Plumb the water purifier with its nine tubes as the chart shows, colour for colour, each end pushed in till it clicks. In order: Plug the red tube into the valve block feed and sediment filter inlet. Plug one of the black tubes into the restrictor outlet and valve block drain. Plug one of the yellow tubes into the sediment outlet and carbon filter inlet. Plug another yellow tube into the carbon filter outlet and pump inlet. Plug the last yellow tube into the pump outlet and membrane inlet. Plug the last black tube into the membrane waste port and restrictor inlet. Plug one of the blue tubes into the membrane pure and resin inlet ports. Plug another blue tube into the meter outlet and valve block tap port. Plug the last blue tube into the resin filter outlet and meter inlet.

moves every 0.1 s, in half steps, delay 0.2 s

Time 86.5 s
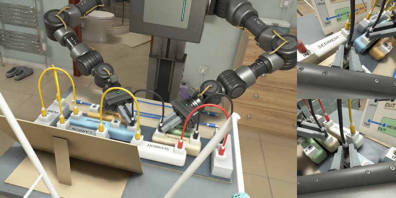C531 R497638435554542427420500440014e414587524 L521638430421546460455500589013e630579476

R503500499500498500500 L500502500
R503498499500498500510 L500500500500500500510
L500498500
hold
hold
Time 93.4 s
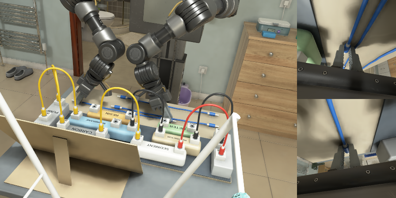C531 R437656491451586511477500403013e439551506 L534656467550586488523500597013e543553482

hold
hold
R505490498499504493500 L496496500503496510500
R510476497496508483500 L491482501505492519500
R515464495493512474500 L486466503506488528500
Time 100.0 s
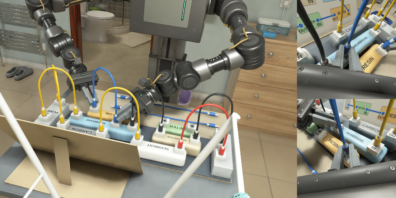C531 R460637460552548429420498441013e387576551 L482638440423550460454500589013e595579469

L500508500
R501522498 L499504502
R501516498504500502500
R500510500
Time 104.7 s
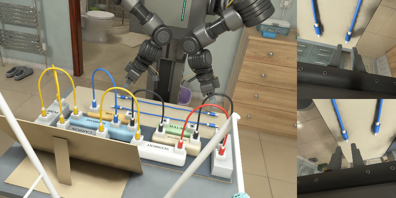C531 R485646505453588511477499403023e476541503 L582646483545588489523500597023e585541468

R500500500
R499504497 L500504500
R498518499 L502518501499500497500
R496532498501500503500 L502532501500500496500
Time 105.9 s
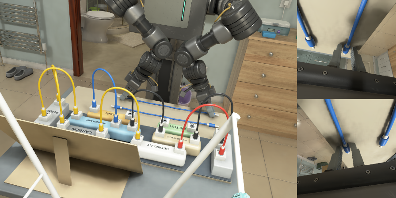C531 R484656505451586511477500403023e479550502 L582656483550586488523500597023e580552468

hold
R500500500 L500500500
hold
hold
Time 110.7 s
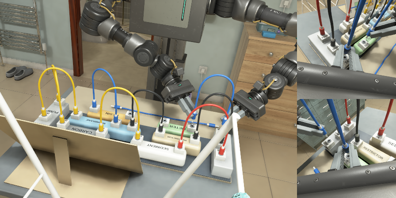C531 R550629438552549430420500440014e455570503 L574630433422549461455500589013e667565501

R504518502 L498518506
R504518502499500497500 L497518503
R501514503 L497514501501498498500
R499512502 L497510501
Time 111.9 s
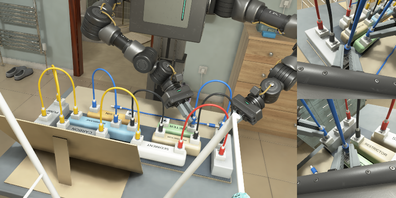C531 R550635439553548430420501440014e456575503 L574635433422549460455500589013e666567500

hold
hold
R500506500 L500514500
R500510500 L500524500501500498500
R500514500 L500528500502500496500
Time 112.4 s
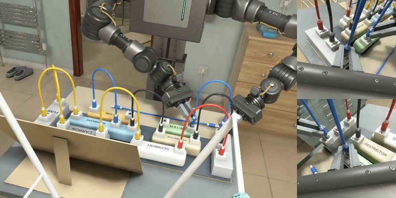C531 R550635439553549430420500440014e456575503 L574635433422549460455500589013e666568500

R500518500502500501500 L500528500
R501522498504500502500 L500530500504500495500
R501522498 L500532500505500493500
R501524498 L500524500
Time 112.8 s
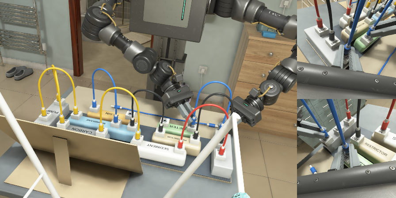C531 R550636439553548430420500440014e457576503 L574637433422548460455501589013e665569499

R501528498505500504500
R503532499
R501534498507498505500 L500522500
L500516500
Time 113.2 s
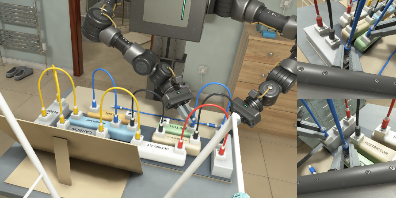C531 R550637439552547429420500440014e457577504 L574638433423549460454501589013e665569499

L500510500503502497500
R501526498 L500506500503502499500
R501524498 L500504500
R501518498 L500502500
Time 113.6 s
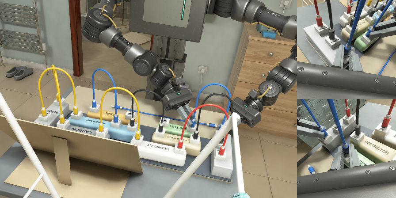C531 R550638439553548430420500440014e457577504 L574638433423550460455501589013e665569499

R500512500503500503500
R500508500 L500502500502500501500
R500506500
R500504500
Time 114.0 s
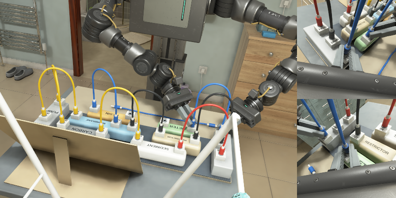C531 R551638439552548430420500440014e457577504 L574638433423550461455501589013e665569499

hold
hold
R500502500500500500500 L500500500e499494497
R500498500500500500510 L500498500499500502510e499494497
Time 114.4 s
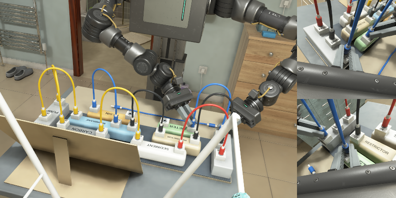C531 R551638439552549430420500440014e457577503 L574638433423550460455500589013e665569499

hold
L500496500
hold
hold
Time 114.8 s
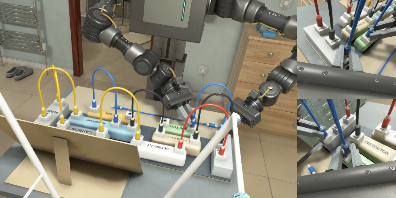C531 R551638439552549430420500440024e457577503 L574638433422549460455500589014e665568499

hold
hold
hold
R491486511507496505500 L512486507504504491500
R481472525513490510500 L524474514509510484500
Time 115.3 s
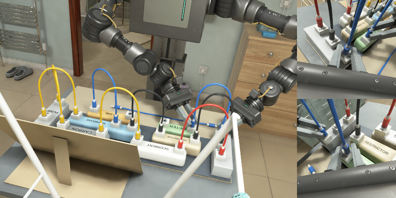C531 R551638439552549430420500440024e457576503 L574638433422549460455500589023e665568499

R466464540520486515500 L529464525512512477500
R450468553524484521500 L525466538515514469500
R436476562527484524500e461418501 L516476545514516467500
R427488569526484526500e460422508 L507488552512518466500e496480494
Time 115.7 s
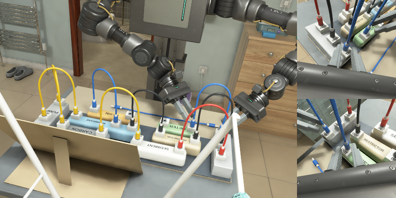C531 R547633443553558438424500435024e453568503 L578633436426558467460500591023e667562501

R421496572526484526500e460432514 L500496554512516466500e479462478
R421498572525484528500e466434514 L499496556512516464500
R421498572524484527500 L500494554511516463500
R421496572524484527500 L499496556508516464500
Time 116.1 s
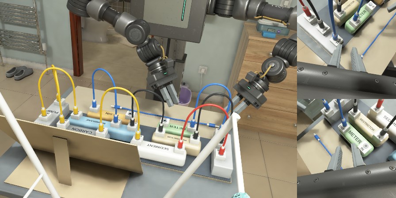C531 R532630458547577456432500427024e444553504 L580630447439577481470500595023e666555500

R419496573523484529500 L499496556508516464500
R421496574522484531500 L499496556508516464500
R421496572520482530500 L499496556506518464500
R423498572520482530500e497450514 L499496556506518464500
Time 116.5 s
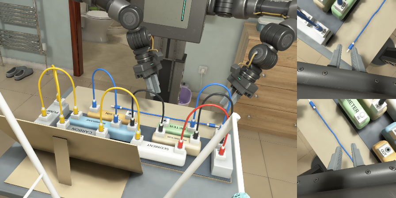C531 R515629473535590474441500419024e438541508 L580629458460591492481500598023e659546494

R422498570520484532500 L499496551504516463500
R424498564519484534500 L498498547502516462500
R430504551517484533500 L498504536502516464500e405460457
R438510535517484533500 L497508524502516464500
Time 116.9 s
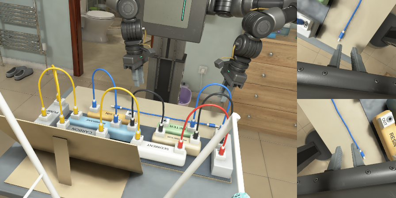C531 R499628488516598490451499413024e436531511 L580628469484599499493500600023e647537485

R448518518517484533500 L494516509500516463500
R458524498514484534500 L491524490499516465500
R468534472512484533500 L489534468497516464500
R479542455512482533500 L487542452497516464500e369512471
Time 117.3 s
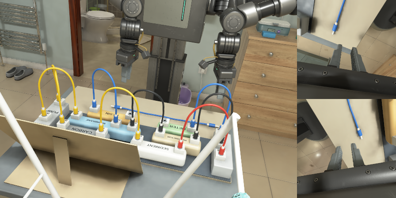C531 R486630496493600503462500408024e442527510 L580629475511599499505500600023e625531476

R486550454510484534500 L487550452495516465500e366516480
R491556459508484533500 L491554459492514467500e372534487
R495550476506486528500 L495550476493512474500
R499538491503490520500 L499538491495510481500
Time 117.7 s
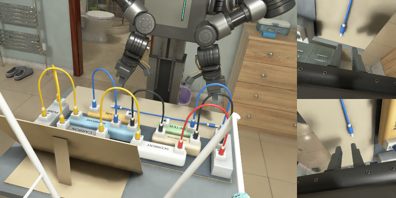C531 R480639488468594509473500404024e461533505 L577638466536593495517499599023e598534470

R503522499500494511500 L500522500
hold
hold
hold
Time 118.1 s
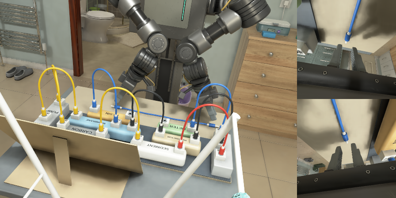C531 R480647485454588510480500402024e476543502 L577647463549587489523500597023e583542469

hold
L503500499
hold
L502500501501500498500
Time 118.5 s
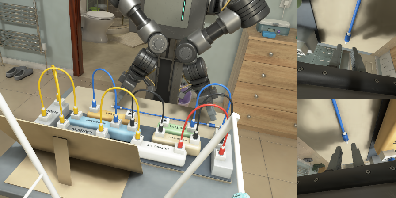C531 R480647485454588509481500402024e476543502 L577646463549587489523500597023e583542469

hold
hold
hold
R498516499 L500518500498500499500
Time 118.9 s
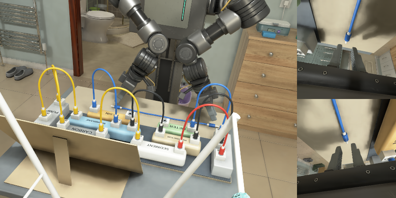C531 R480647485454588509481500402024e476543502 L577647463549586489523499597023e583542469

R497534501 L500534500
R497540501 L500540500
R498532499e493540495 L500532500
R500524500 L500526500
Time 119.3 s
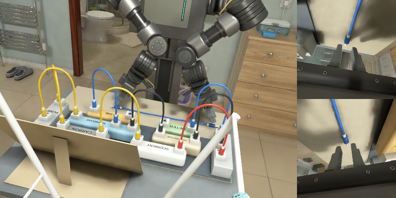C531 R480650485454588509480500402024e476546502 L577650463550586488523500597023e582545468

R499518502 L500518500
L500510500
R500504500
hold
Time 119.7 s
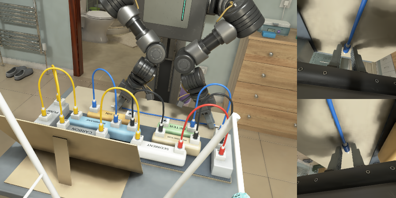C531 R479656485454588509481500402024e475552501 L577656463550586488523500597023e581550468

R500500500500500500476 L499498502500500500477
hold
hold
hold
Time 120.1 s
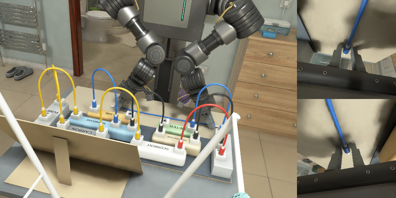C531 R479657485454588509481500402023e475552501 L577656463549586488523500597018e581550468

hold
hold
R504490500499504491500 L490492503501494509500
R507480499496508483500 L477482508502488516500
R512472498495512476500 L462472513505484526500
